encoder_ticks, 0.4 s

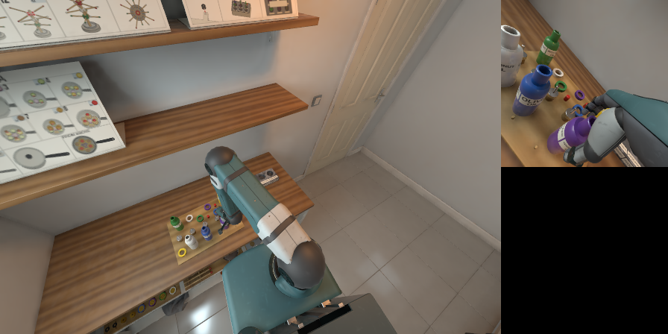R joints -21 70 120 -47 0, 448 165 114, 0 0 -100, 93 36 0, 68, tips 15 6 124, 21 88 125, 4 89 125. Torso joints 931. Base. Camera 14 148 1059, 61 -21 -76, -33 -94 0
1809,2840,3416,1516,2045,68,15,6,124,21,88,125,4,89,125,931,0,0,2048

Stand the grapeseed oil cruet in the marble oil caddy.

1809,2875,3389,1506,2045,68,15,5,124,21,88,125,4,89,125,931,0,0,2048
